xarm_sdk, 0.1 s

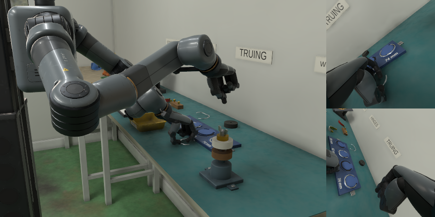R 564 -245 198, 34 -1 -94, 69 68 24, 0, tips 23 43 81, 23 47 124, 6 44 75, -13 40 67. L 483 -87 3, 10 2 -99, -96 -26 -10, 8, tips 16 -27 109, 25 -61 109, 6 -44 75, -13 -40 67. Camera 154 -1088 433, 23 93 -27, 97 -25 -1
right.set_servo_cartesian([564.1, -245.3, 197.6, 165.4, 13.8, 130.7])
right.set_gripper_position(0)
right.move_thumb(23.2, 43.5, 80.7)
right.move_index(23.5, 46.9, 123.7)
right.move_middle(5.6, 43.8, 75.1)
right.move_ring(-13.1, 40.0, 66.7)
left.set_servo_cartesian([482.6, -87.3, 2.6, -174.1, -0.3, -74.9])
left.set_gripper_position(73)
left.move_thumb(16.1, -27.4, 109.0)
left.move_index(25.2, -60.6, 109.1)
left.move_middle(5.6, -43.8, 74.8)
left.move_ring(-13.1, -40.4, 66.7)

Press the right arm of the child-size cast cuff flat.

right.set_servo_cartesian([565.5, -245.2, 196.8, 165.5, 13.8, 130.7])
right.move_thumb(23.5, 44.0, 79.9)
right.move_index(23.2, 47.2, 123.7)
right.move_middle(5.6, 43.8, 75.0)
right.move_ring(-13.0, 40.5, 66.3)
left.set_servo_cartesian([486.3, -85.8, 1.8, -173.9, -0.3, -74.6])
left.set_gripper_position(0)
left.move_thumb(20.1, -42.5, 103.0)
left.move_index(24.5, -60.7, 109.1)
left.move_middle(5.6, -43.8, 74.9)
left.move_ring(-13.2, -40.6, 66.2)
